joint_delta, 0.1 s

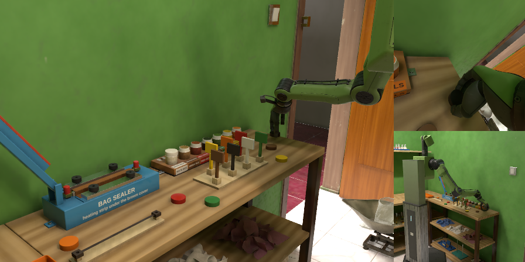R joints 9 34 74 -69 66, 467 -513 842, -2 -1 -100, 38 -92 0, 36, tips 15 21 124, 24 72 125, 7 72 125, -10 41 60. Torso joints 814. Base. Camera 75 961 1320, 43 -85 -30, -89 -46 1

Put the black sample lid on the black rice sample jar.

R510473559476423485t500512498i499494499m500494498r500501497 B500500500
